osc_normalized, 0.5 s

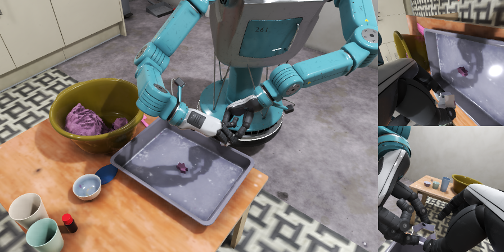R 620 -267 195, -17 51 -84, 71 66 26, 26, tips 15 18 124, 15 75 125, 6 44 75. L 601 -240 172, 63 -49 -60, 74 62 27, 12, tips 15 -28 124, 15 -67 125, 6 -44 63. Camera 1152 -423 769, -71 9 -70, 12 99 0

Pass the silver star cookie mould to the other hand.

[-0.028, 0.056, -0.099, 0.029, -0.003, -0.068, 0.45, 0.000, 0.000, 0.000, 0.000, 0.000, 0.000, 0.000, 0.000, 0.000, 0.000, 0.000, 0.000, 0.000, 0.000, 0.000, 1.00, 0.000, 0.000, 0.000, 0.000, 0.000, 0.000, 0.000, 0.000, 0.000]
